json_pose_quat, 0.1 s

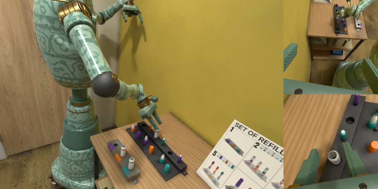R 421 -365 115, 54 -46 -71, -65 -76 0, 42. L 361 243 564, 16 -75 -64, -98 -18 -3, 110. Base. Camera 121 -985 636, 26 85 -46, 97 -23 12
{"right": {"position": [0.421, -0.365, 0.115], "rotation": [0.132, 0.868, -0.318, 0.358], "gripper": 0.042}, "left": {"position": [0.361, 0.243, 0.564], "rotation": [0.259, 0.693, -0.584, 0.334], "gripper": 0.110}, "base": [0.000, 0.000, 0.000]}

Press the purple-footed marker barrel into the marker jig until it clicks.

{"right": {"position": [0.424, -0.369, 0.086], "rotation": [0.132, 0.868, -0.318, 0.359]}}
